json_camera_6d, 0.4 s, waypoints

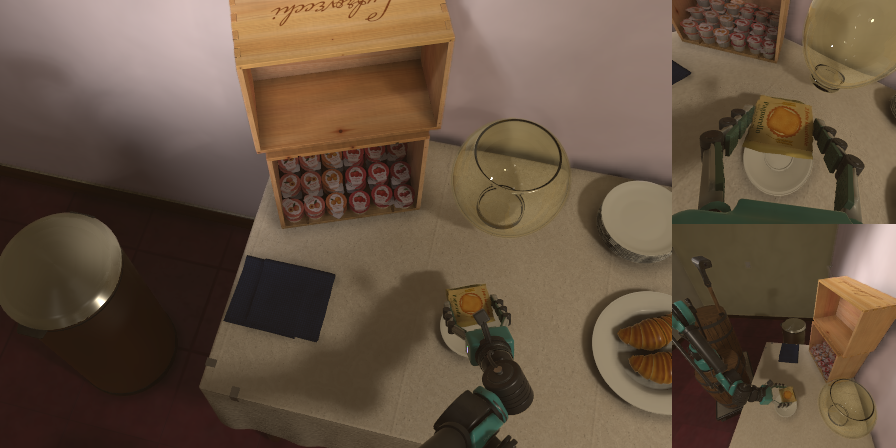R 278 168 1592, -10 -47 87, 99 -14 4, 85. Camera 2408, -3 -45 -89
{"arm": {"position": [0.278, 0.168, 1.592], "rotation": [-0.107, -0.869, -0.484, 0.989, -0.142, 0.037], "gripper": 0.085}}

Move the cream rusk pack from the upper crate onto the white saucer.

{"arm": {"position": [0.293, 0.207, 1.641], "rotation": [-0.096, -0.876, -0.473, 0.992, -0.123, 0.027], "gripper": 0.081}}
